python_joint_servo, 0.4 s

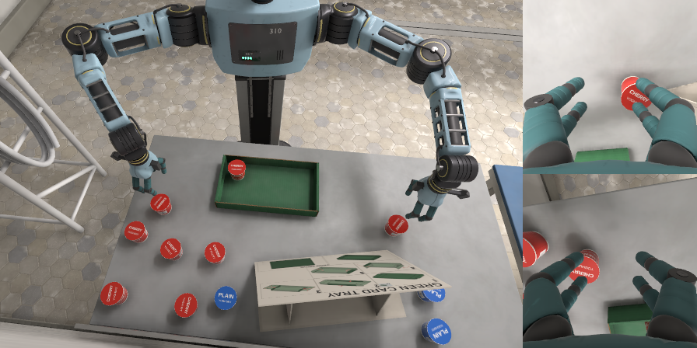R joints 104 74 -116 107 -90 76 47, 440 -358 952, 0 0 -100, -97 26 0, 63, tips 19 -40 131, 19 40 131, -19 40 131, -19 -40 131. L joints 95 55 -112 60 -78 76 -12, 552 455 951, 0 0 -100, 97 -26 1, 63, tips 19 40 131, 19 -39 131, -19 -40 131, -19 40 131. Torso joints 745. Base. Camera 904 -33 1799, -49 2 -87, 3 100 1
right.servo_j([1.814, 1.285, -2.033, 1.866, -1.577, 1.331, 0.828])
right.gripper.move(0.063)
right.move_thumb(0.019, -0.040, 0.131)
right.move_index(0.019, 0.040, 0.131)
right.move_middle(-0.019, 0.040, 0.131)
right.move_ring(-0.019, -0.040, 0.131)
left.servo_j([1.663, 0.954, -1.955, 1.044, -1.361, 1.325, -0.210])
left.gripper.move(0.063)
left.move_thumb(0.019, 0.040, 0.131)
left.move_index(0.019, -0.039, 0.131)
left.move_middle(-0.019, -0.040, 0.131)
left.move_ring(-0.019, 0.040, 0.131)
torso.move(0.745)
base.move(0.000, 0.000, 0.000)

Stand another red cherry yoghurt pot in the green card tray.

right.servo_j([1.818, 1.293, -2.032, 1.878, -1.581, 1.334, 0.833])
right.gripper.move(0.064)
left.servo_j([1.668, 0.965, -1.956, 1.059, -1.365, 1.324, -0.207])
left.gripper.move(0.064)
left.move_ring(-0.019, 0.039, 0.131)
base.move(0.073, -0.074, 0.086)
